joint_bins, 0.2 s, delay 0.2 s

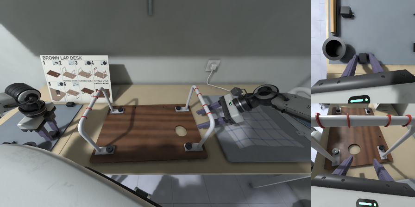R joints 87 34 -102 73 -47 59 -76, 530 -58 72, -10 66 -74, 99 15 0, 80. L joints 104 116 -113 113 -114 91 120, 196 614 28, -14 24 -96, 87 50 0, 45. Torso joints 270. Base. Head 22 45. Camera 146 31 502, 66 27 -70, 38 -93 0

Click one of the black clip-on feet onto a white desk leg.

128 128 128 128 128 128 128 160 128 128 128 128 128 128 128 1 128 128 128 128 128 128
